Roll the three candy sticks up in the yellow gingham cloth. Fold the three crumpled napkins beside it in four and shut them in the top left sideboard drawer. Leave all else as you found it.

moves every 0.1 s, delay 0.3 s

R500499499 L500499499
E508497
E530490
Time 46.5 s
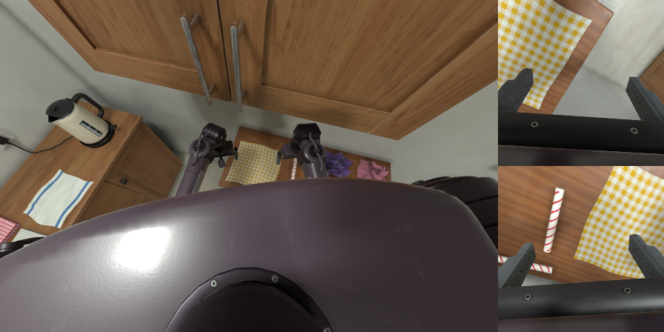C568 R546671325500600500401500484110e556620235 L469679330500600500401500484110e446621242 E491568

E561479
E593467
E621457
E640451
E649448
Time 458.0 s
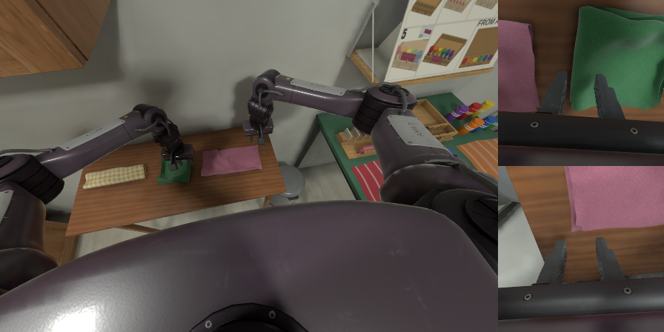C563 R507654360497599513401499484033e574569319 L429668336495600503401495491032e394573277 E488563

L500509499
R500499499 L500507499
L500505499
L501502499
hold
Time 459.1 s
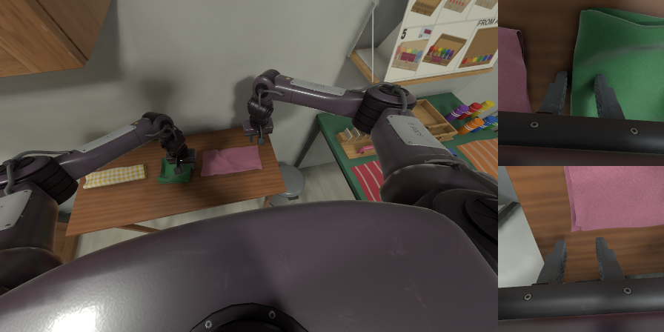C563 R507654361497599513401499484033e573569320 L429674336493600502401494491031e396576278 E488563

L499502499500500500496
hold
L498501499500500500495
L497501498
L497502498500500500495
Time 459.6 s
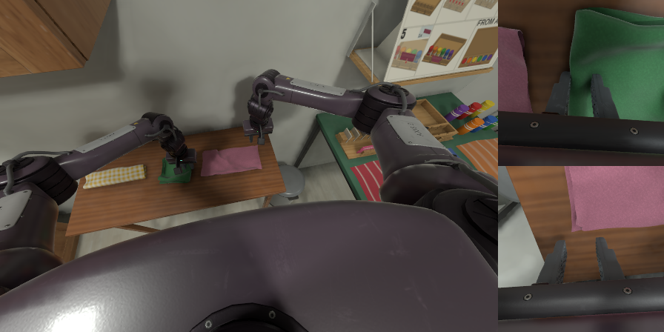C563 R507654361497599513401499484033e573569320 L429674336494600502401494491023e396576278 E488563

L497502498
L497502498500500500496
L497502498
L496502498500500500496
L496502498
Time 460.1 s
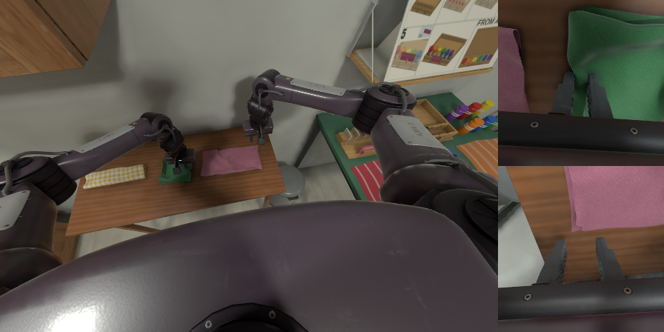C563 R507654361497599513401499484033e573569320 L428674336494600502401494491013e395576277 E488563

L497502498
L496502498
L496502498500500500497
L496502498
L496502498
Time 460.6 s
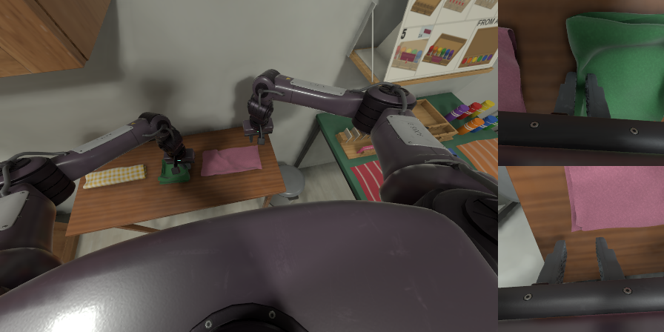C563 R507654361497599513401499484033e573569319 L427674336494600502401494492011e395576277 E488563

L496502498
L498502498
hold
hold
L499501498
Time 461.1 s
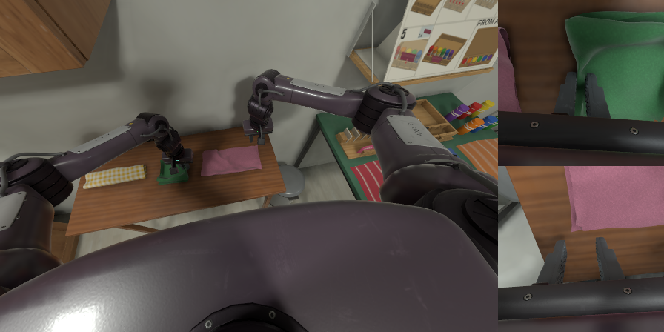C563 R507654361497599513401499484033e573569320 L425674336494600502401494492011e394576277 E488563

hold
L499500498
hold
L500499498501500500497
L500498498
L500498499
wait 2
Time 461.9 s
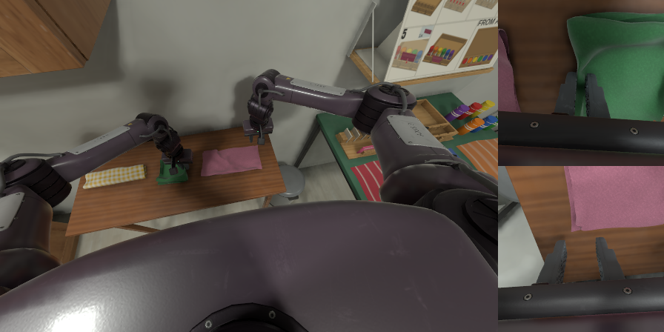C563 R507654360497599513401499484033e574569319 L425674336494600503401494492010e394576276 E488563

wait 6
R495499497500500500503 L499494499
R489499494501501500500 L498489498
R487499493 L497487497
R486499493501500500505 L497486497
R485499494502500500500 L496485497e497491502
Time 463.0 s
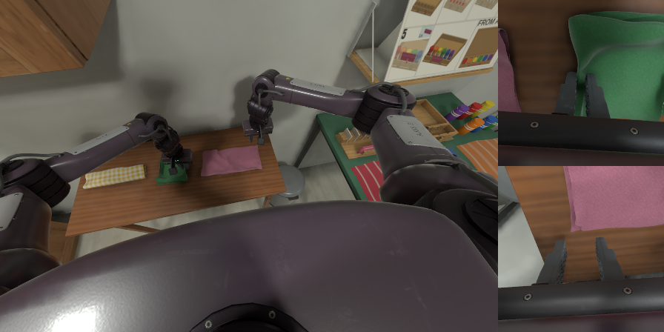C563 R506654360497599513401499484033e573569319 L425673336494600503401494491010e393575275 E488563

R485499493502501500500 L495484496
R484499493 L495483496500499500500
R483499493501501500500 L494482496501499499500
R482500493 L493480495501499498500e490488493
R482500492501501500500 L492478493501499498500e489481494
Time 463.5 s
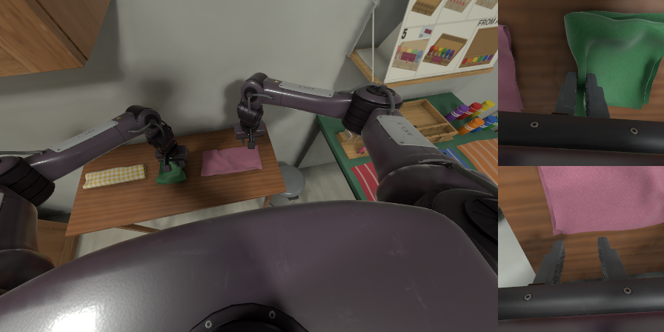C563 R498653357497599516401499486038e567571320 L423665335494600503401494491010e390571274 E488563

R482500492502501500500 L492478492502499499500e488480492
R481501492 L492478491502499499500e488483489
R480502492501500500500 L491479490501499498500e490487489
R479503492502501500500 L491481490501499498500
R478504492 L491483488501499499500
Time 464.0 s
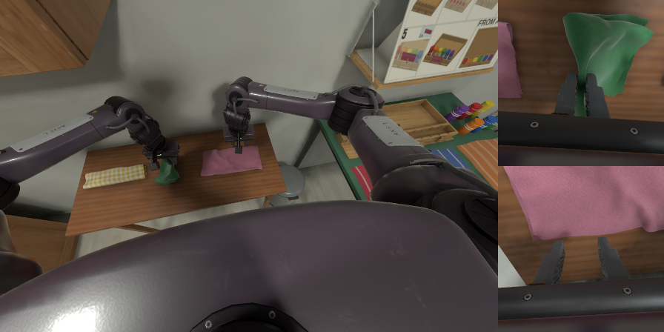C563 R487653353498598518401500487038e557572321 L418653331497600506401497489010e382561267 E488563

R477503492501500499500 L490484487501498500500
R476503491501500499500 L490485486501497500500e491489485
R475504491502501500500 L490485483e492485486
R475505492502501500500 L490486481500498500500
R474506491 L489487479501498500500
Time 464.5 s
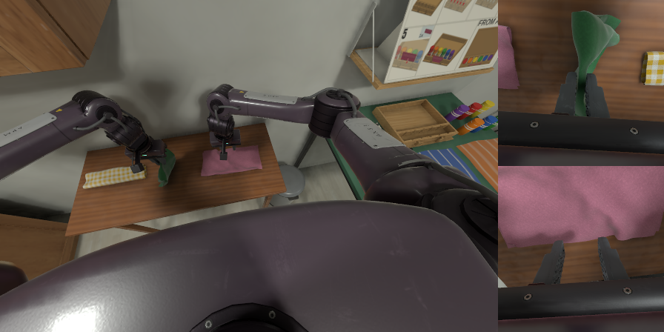C563 R474656349499598520401502488038e544574320 L413644325499600508401500486010e376556258 E488563

R473506491501501500500 L488487477501498500500
R472506491502501500500 L488488476501497501500
R471506490 L489489475
R473506490502500500500 L490490476501498500500
R485503494 L494494485
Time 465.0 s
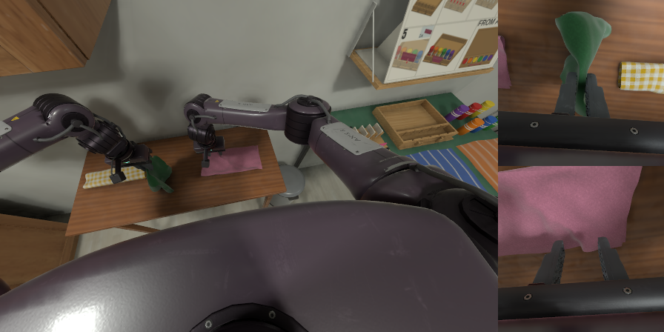C563 R459659345500597523401502490038e528575315 L406637314498600510402500482010e371551244 E488563

R496500498
L502499500
hold
hold
hold
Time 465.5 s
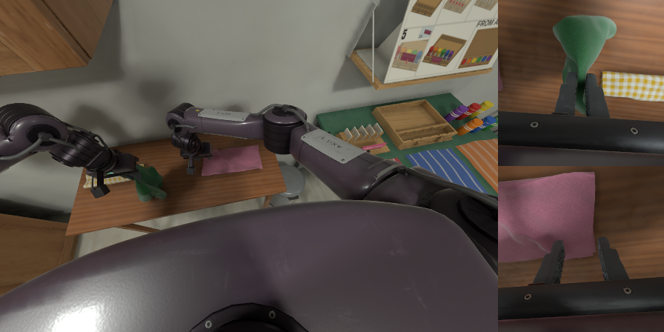C563 R450662342501597525401503490038e520575312 L403634307498599511402500479010e370551237 E488563

L500499498
R502499498
Re496496500 L501499499
hold
hold
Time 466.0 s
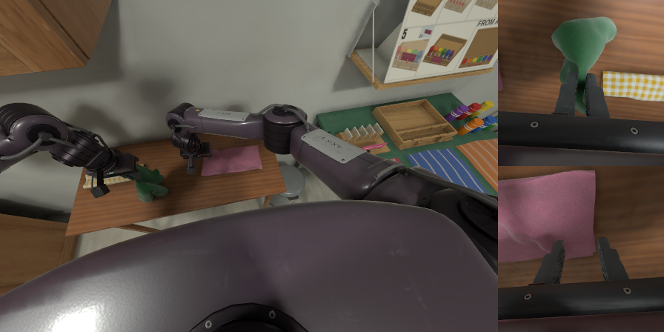C563 R450662342500597525401503490038e520575311 L402634307498599511402500479010e370550236 E488563

hold
hold
hold
hold
hold
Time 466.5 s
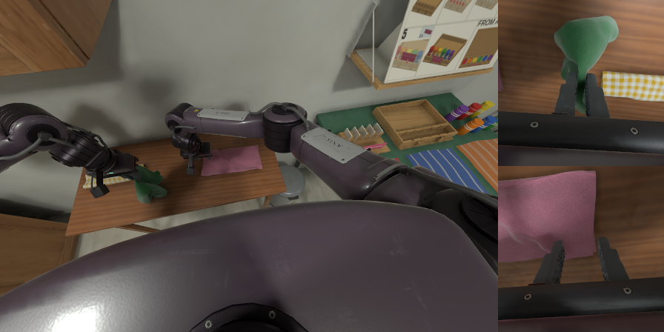C563 R450662342500597525401503490038e520574312 L402634307498599511402500479010e370550236 E488563

hold
hold
hold
R500509500500501500500
R499520500500501500503
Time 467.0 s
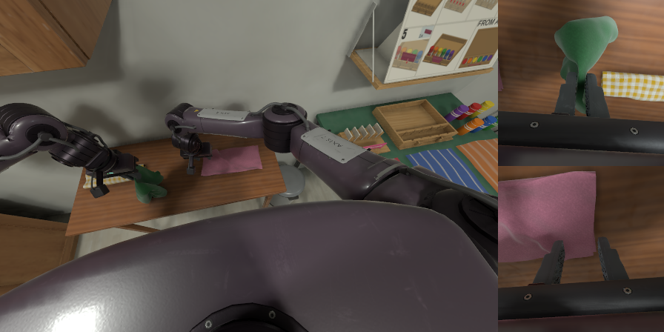C563 R450662342500597525401503490038e520574312 L402634307498599511402500479010e370550236 E488563

R499521500500501501500
R500516500500501501500
R501512500e495509492
R501509499e495510492
R502507499e497505495
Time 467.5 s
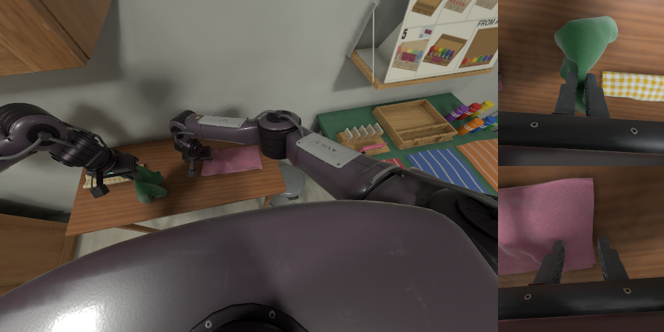C563 R449670342501597524400503492040e518577309 L402634307498599511402500479010e370550236 E488563

R502504499
R501502499
hold
hold
hold
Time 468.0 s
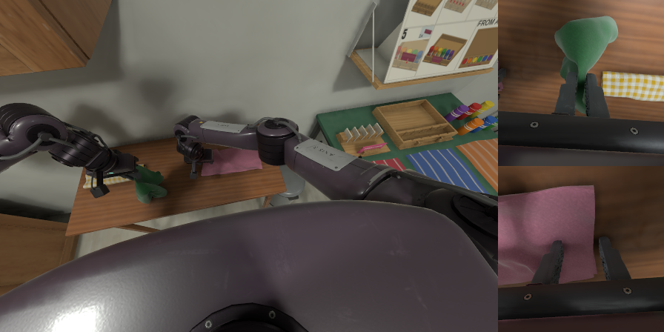C563 R449674343501597524400503492042e516580307 L402634307498599511402500479010e370550236 E488563

R501501499500500500495
hold
L501499499
hold
hold
hold
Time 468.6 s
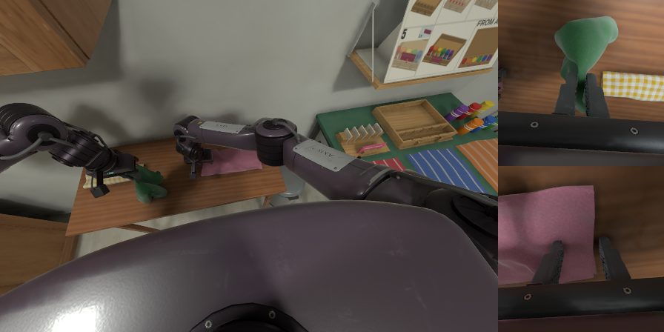C563 R449674343501597525400503492041e516580306 L402634307498599511402500479010e370551237 E488563

R502501499500500501495
R503501499
R504501499500500500495
R505502499
R505502499500501501495
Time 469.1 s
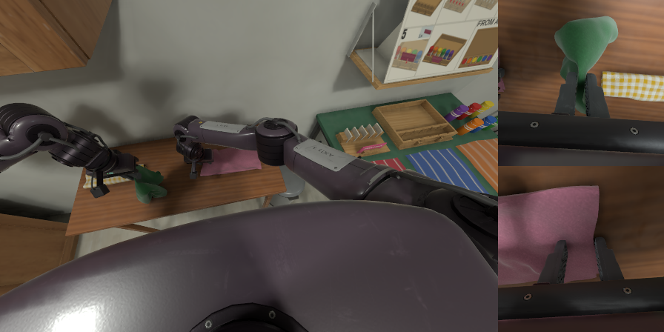C563 R449674343500597525400503492032e517580307 L402634307498599511402500479010e370551237 E488563

R506502499
R505502499500500500495
R506502499
R505502499500500500495
R505502499
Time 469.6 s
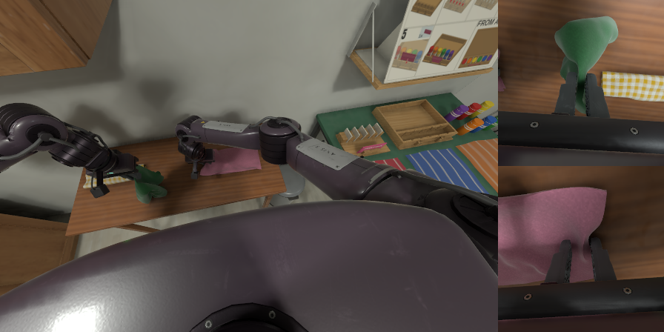C563 R450674343501597525400502493017e518581308 L402634307498599511402500479010e370551237 E488563

R504502499499500500497
R505502499
R505502500500500500497
R506502500
R506502499
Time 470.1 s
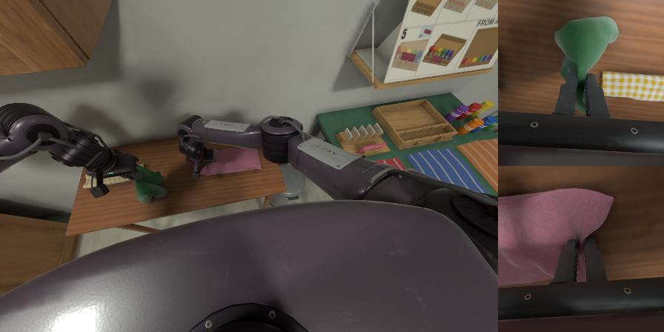C563 R451674343501597524400502492009e520581308 L402634307498599511402500479010e370550237 E488563

R506502499
R506502499500500500497
hold
hold
hold
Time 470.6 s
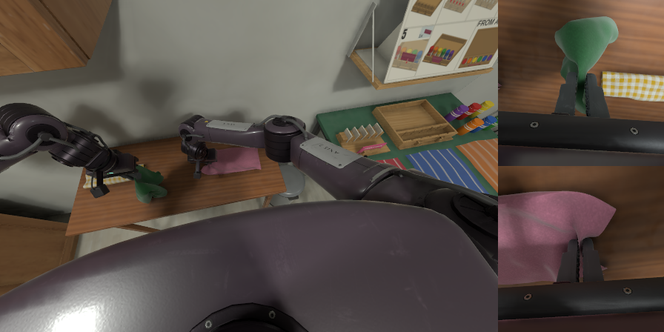C563 R452674343500597525400502492003e521581309 L402634307498599511402500479010e370551237 E488563

R505495499499500501500
R507488500499500503505
R509482501500500505500
R511480500500500506500
R514479500499500506500
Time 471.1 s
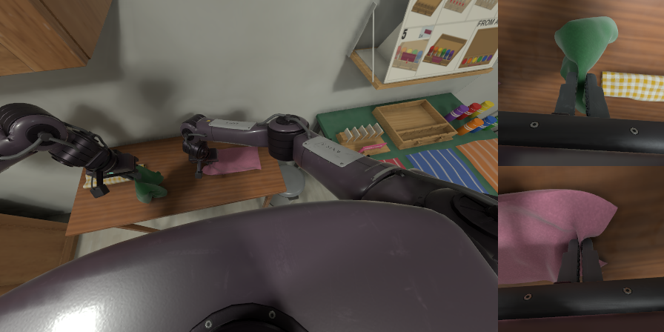C563 R454671343498597524400500492003e526581311 L402634307498599511402500479010e370550236 E488563

R516479501499500506500
R520480502499500506500
R523481502499500506500e537495508
R527482502499500507500e540495506
R530485502499500507500e543497502
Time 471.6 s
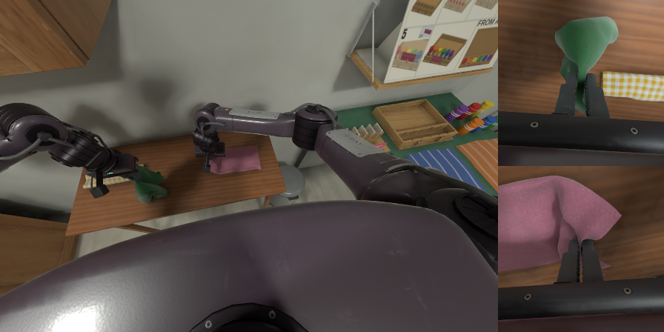C563 R462661344487596523401489492003e544580318 L402633307498599511402500479010e370550236 E488563

R532489503499500507500e545498498
R533492503499500507500
R534496503499500507500
R534500503499500507500
R533504503500500508500
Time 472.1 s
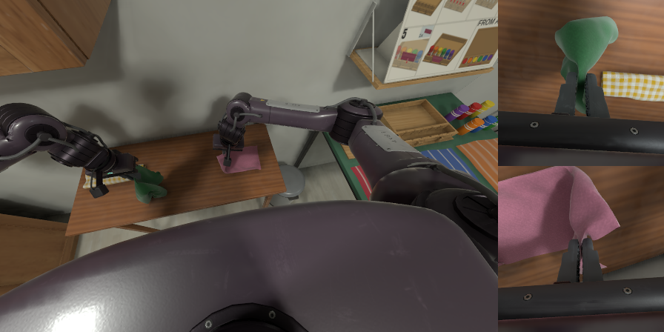C563 R478653346475594522403476493003e568578318 L402633307498599511402500479010e369550236 E488563

R531507503500500508500
R528511503499500507500
R525514502499500507500e525498485
R521516502500500507500
R518516502500500506500
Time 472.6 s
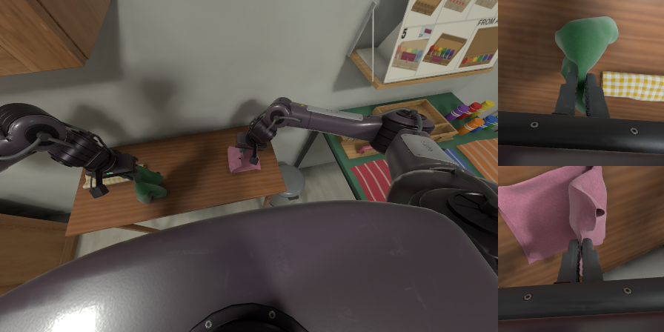C563 R493655348463591521407464493003e587578311 L402633307498599511402500479010e369550236 E488563

R515517501500500506500
R511517500500500506500
R508516499499500505500
R505514500499500504500
R503508500
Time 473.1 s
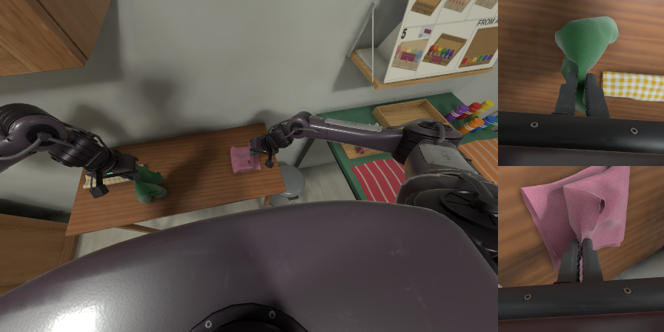C563 R503665349453586520412453493003e598579303 L402633307498599511402500479010e369550236 E488563

hold
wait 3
R500500500
hold
hold
hold
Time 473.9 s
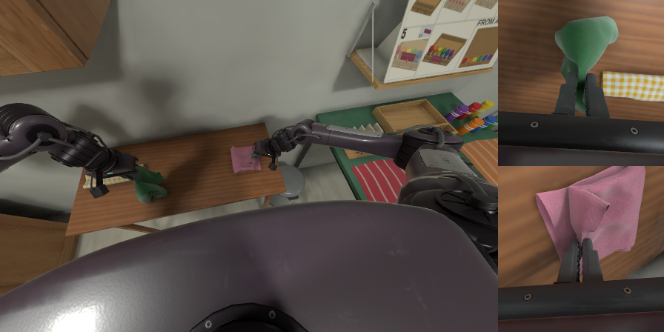C563 R505670349449584519414449494003e600581300 L402633307498599511402500479010e369550236 E488563

R500499499501500496510
R499499499501500491511
R499499499501500490500
R501499499501500489519
R502499499501500489500
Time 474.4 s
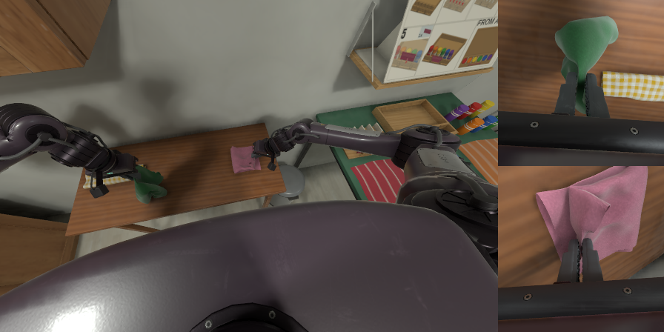C563 R504670349453586520412453494003e599581301 L402633307498599511402500479010e369550236 E488563

R502500499501500490500
R503500500501500491500
R504500500501500493500
R505500500501500494500
R506499500501500494500
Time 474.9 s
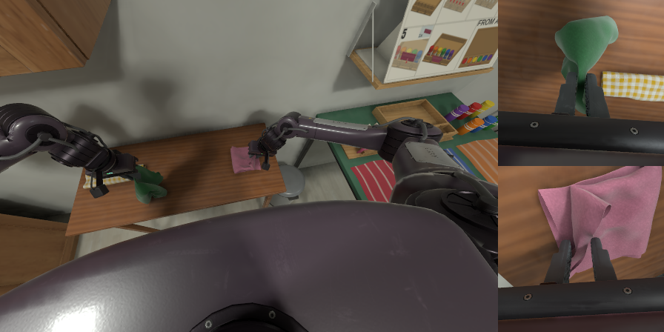C563 R505670349472594521404473493022e591581307 L402633307498599511402500479010e369550236 E488563

R508499500501500493500e492496507
R509500499500500493500
R510500500500500494500
R512501500501500494500
R514501500501500494500
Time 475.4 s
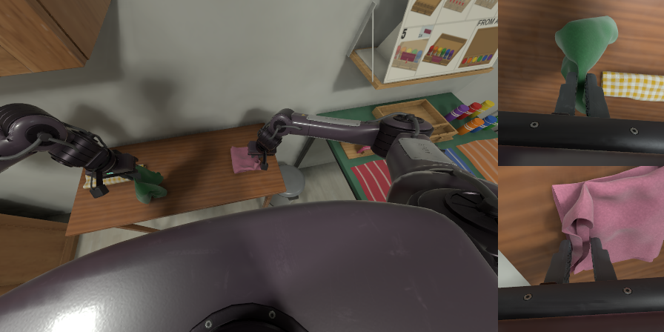C563 R508670350484596523401485492022e587580310 L402633307498599511402500479010e369550236 E488563

R513500500501500494500
R508500500
R503500500500500499500
hold
hold
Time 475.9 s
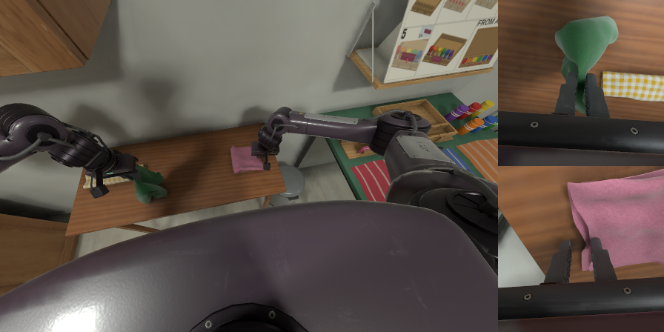C563 R514670350493597524400495492022e587579310 L402634307498599511402500479010e369550236 E488563

hold
R504499499 L511500506500500499500
R508498499 L522501513500500498500
R508492500 L526502515500500498500
R505485500 L526502514501501498500
R501480500 L525503513501501498500
